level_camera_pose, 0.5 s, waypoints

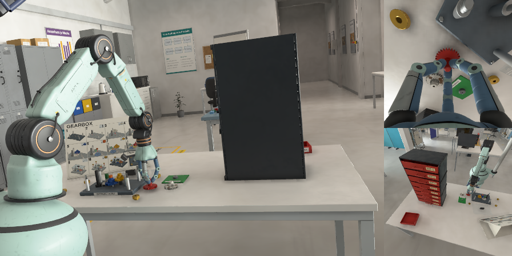R -230 430 1433, 0 100 0, 15 0 99, 7, tips 0 -12 146, 9 6 146, -10 5 146. Base. Camera 472, -2 16 99, 99 12 0
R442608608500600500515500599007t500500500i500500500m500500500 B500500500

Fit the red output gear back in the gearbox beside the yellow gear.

R435589610500600500495500600000t500509495i487493492m513493492
